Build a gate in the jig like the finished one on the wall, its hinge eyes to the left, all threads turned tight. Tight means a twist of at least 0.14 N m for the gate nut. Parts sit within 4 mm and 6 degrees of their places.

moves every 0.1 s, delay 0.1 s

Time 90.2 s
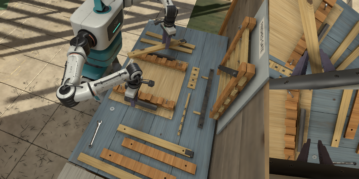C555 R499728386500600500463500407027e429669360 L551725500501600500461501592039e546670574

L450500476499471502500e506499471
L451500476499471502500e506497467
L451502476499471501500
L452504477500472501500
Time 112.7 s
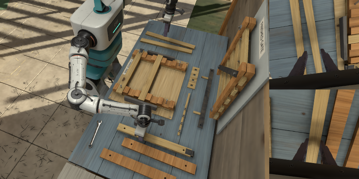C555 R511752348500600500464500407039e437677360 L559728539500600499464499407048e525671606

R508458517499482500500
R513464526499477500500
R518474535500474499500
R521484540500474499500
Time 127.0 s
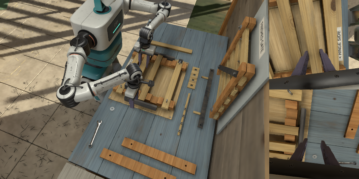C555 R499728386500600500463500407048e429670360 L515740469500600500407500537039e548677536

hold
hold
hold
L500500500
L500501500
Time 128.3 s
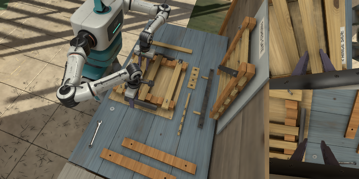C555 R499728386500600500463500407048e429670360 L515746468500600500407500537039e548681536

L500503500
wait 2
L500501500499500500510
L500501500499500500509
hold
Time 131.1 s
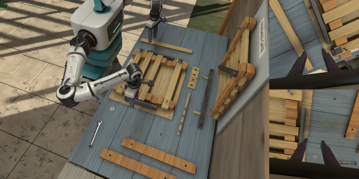C555 R499728386500600500463500407048e429669360 L533732531500600499445499416054e525672606

L511498537501488500500
L506498522501495500500
hold
L501500500
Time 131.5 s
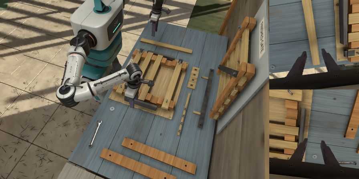C555 R499728386500600500463500407048e429669360 L538731546499600499465499406054e512671616

hold
L502502499500500500500
L511510496
L521520492
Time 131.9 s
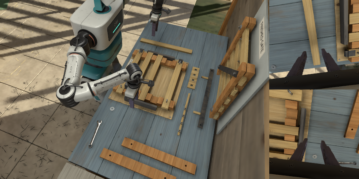C555 R499728386500600500463500407048e429669360 L538732546500600500465500406054e512671616

L527528489
L527533489500500499500e518506487
L519534492
L510532496
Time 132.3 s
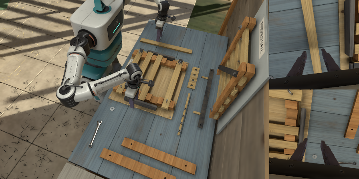C555 R499728386500600500463500407048e429669360 L549743542499600500465500406054e520674611

L504527499
L502519500
L500510500
hold
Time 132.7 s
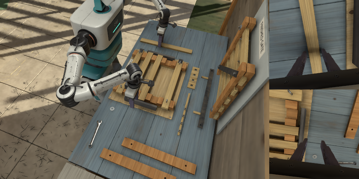C555 R499728386500600500463500407048e429669360 L552755541500600500465500406054e522677609

hold
hold
L500499500500500500474
hold
hold
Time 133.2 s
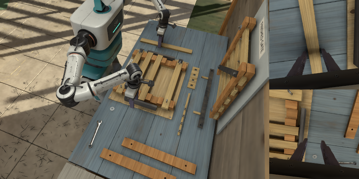C555 R499728386500600500463500407048e429669360 L551756541500600500465500406054e522677609

hold
hold
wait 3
L500490499
L500478499500502500500
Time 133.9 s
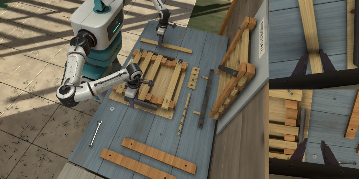C555 R499728386500600500463500407048e429669360 L551756541500600500465500406039e522677609

L500465495500507499500
L500457489500514499500
L501458477500522500500
L502465466500527500500
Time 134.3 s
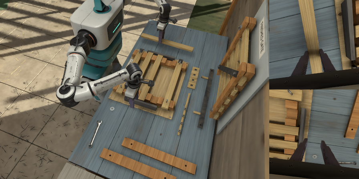C555 R499728386500600500463500407048e429669360 L551742538501600500454500411039e523674608

L502476457500529500500e532494465
L501486451500530500500e532496460
L501494448500529499500e530497456
L501499447499529499500
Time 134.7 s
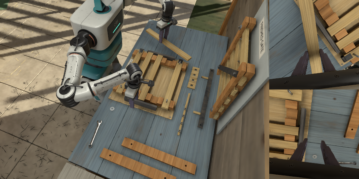C555 R499728386500600500463500407048e429669360 L552730520500600500420500440039e536672593

L502500448499529500500
L502499448499529500500
L501500448499529499500
L501500448499529499500
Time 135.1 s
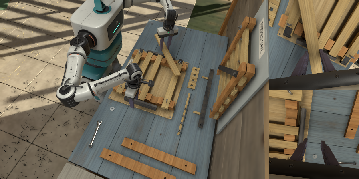C555 R499728386500600500463500407048e429669360 L552730497499600501402499481039e547672571

L502499448499530499500
L502499448498528499500
L502499453498520499500e500494457
L502499461499511500500
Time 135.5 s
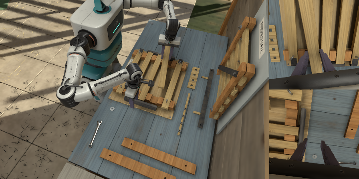C555 R499728386500600500463500407048e429669360 L553730474500600501404499526039e549672548

L501499477499505500500
hold
hold
L501500501
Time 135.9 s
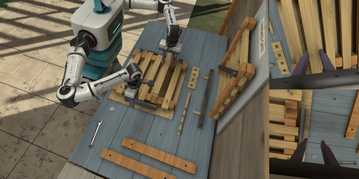C555 R499728386500600500463500407048e429670360 L553730462500600500407500537039e548670537

L500501498
L496508489
L493516481
L494520482
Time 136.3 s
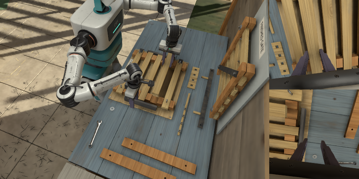C555 R499728386500600500463500407048e429670360 L553732461500600500407500537039e548671535

L496521488
L498518494
L498513497499500500500
L500506499
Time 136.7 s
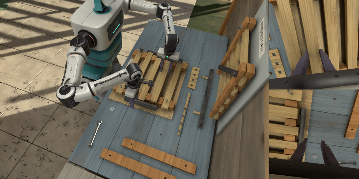C555 R499728386500600500463500407048e429670360 L551741455500600500407500537039e547676530

L500502500
hold
hold
hold
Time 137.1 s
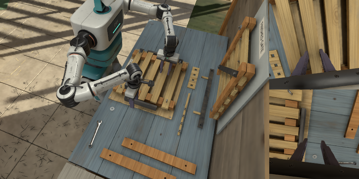C555 R499728386500600500463500407048e429670360 L550742455500600500407500537039e547677530

L500500500
L500501500
L499503500
L499504500
L500505500
L500505500
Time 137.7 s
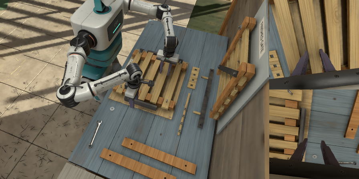C555 R499728386500600500463500407048e429670360 L550744455500600500407500537039e547678530

L500505500
L501505500
L500505500
L500504500
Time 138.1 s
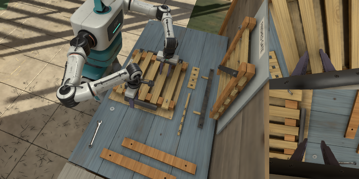C555 R499728386500600500463500407048e429670360 L550746455500600500407500537039e546679530

hold
hold
L500501500500500500510
L500501500500500500509
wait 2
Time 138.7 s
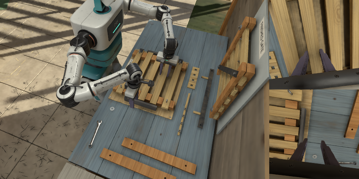C555 R499728386500600500463500407048e429670360 L550747455500600500407500537039e546680530

hold
hold
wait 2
R496501483500500500516 L500490500
R492502466 L500479502500498500500
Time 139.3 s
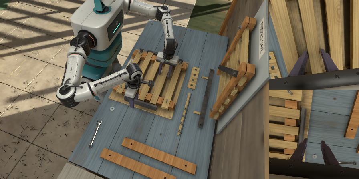C555 R499728386500600500463500407048e429670360 L550748455500600500407500537048e546680530

R488502457 L501475515500493500500
R488502454 L504477531500487500500e507488530
R488502453 L505484543500480500500e507489542
R488503452 L505491548500473500500
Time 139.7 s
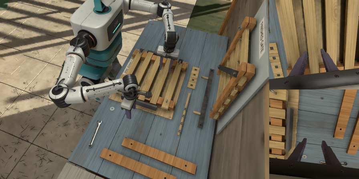C555 R495728371500600501463501407055e420670360 L551739459500600500404500530048e548675537

R487503451 L505494550500470501500
R487502451 L505494551500470501500
R488502452 L505495551501470501500
R488502452e500498500 L505495551501470501500
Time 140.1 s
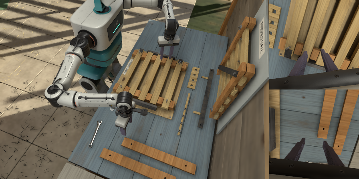C555 R488730347500600501463501407064e416671361 L553734484501600498401500483048e549674559

R488503452e504497498 L505495550501470501500
R489503453e508499498 L505494550501471501500
R490502457e511501498 L505494551501471501500
R492501464e511500498 L505494551500470500500
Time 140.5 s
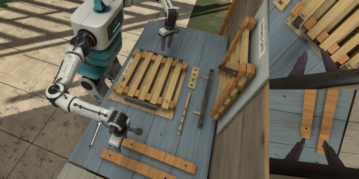C555 R483731325500600501463501407064e418670360 L556732506500600499419500441048e543673580

R496500479e507499499 L505494550500470500500
L506494549501472501500
L505495546501480501500
L504496538501488501500
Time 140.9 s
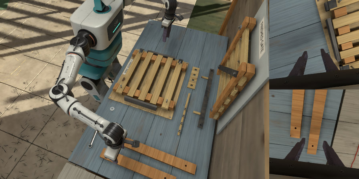C555 R480731315500600501463501407064e421670360 L558729529501600499454499411048e532671599

L502497522
hold
hold
hold
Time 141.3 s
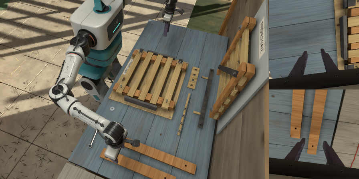C555 R481731315500600500463500407064e421670360 L559728539500600499464499407048e525671606

R509511496
R519523492
R523531491
R522534492
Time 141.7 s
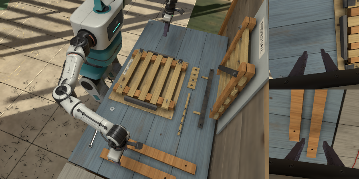C555 R485736314500600501463500407064e426671360 L559728539500600500463500407048e525671606

R515534494
R508532497
R503525499
R501518499
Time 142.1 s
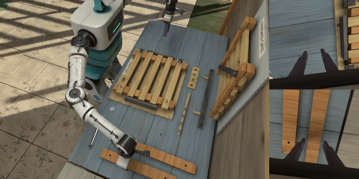C555 R492751311499600501463501407064e436676360 L559728539500600500463500407048e526671606

R500509499
R500503500
hold
hold
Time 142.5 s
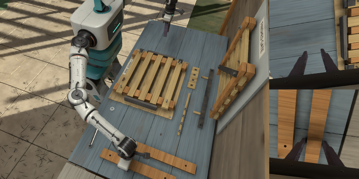C555 R492756311500600501463500407064e437678361 L559728539500600500463500407048e526671606

R500499500500500500474
hold
R500500500
hold
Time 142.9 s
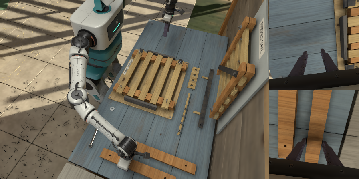C555 R492756311500600500463500407051e437678361 L559728539500600500463500407048e526671606

hold
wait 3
R500490500
R500480504
R501477518e480487498
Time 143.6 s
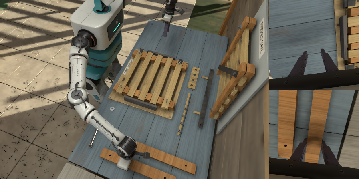C555 R492755311499600501463500407049e436678361 L559728539500600500463500407048e526671606

R501479534
R502484544
R502488549
R502490551
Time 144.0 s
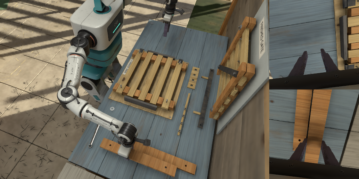C555 R492746321500600499463499407049e426673360 L559728539500600500463500407048e526671606

R502490551
R502491551
R502491551
R502490551
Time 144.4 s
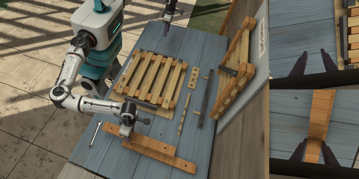C555 R493742346500600499463499407049e419672360 L559728539500600500463500407048e526671606

R502490552
R503491552
R503491551e510496498
R503490551
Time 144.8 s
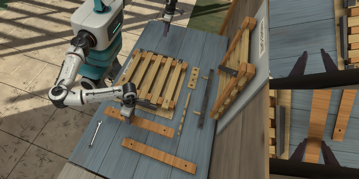C555 R494738366500600499463499407049e419672360 L559728539500600500463500407048e526671606

R503490551
R502491551
R502491549
R502491545
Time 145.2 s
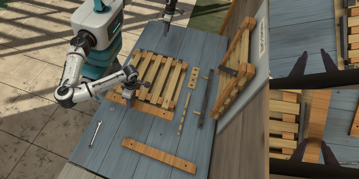C555 R495733391500600500463499407049e427671360 L559728539500600500463500407048e526671606

R501493538
R501496522
hold
L500500500
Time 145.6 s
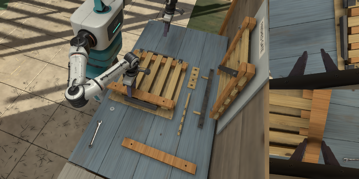C555 R495731407500600500463500407049e437671360 L559728539500600500463500407048e526671606

hold
R502500502
R511503512
R519507521e532500506
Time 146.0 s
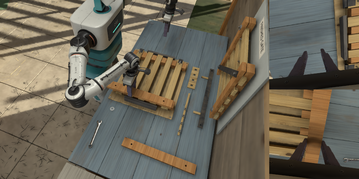C555 R496731407500600500463500407049e438671360 L559728539500600500463500407048e526671606

R517510520
R511511513500499499500
R504507506
hold
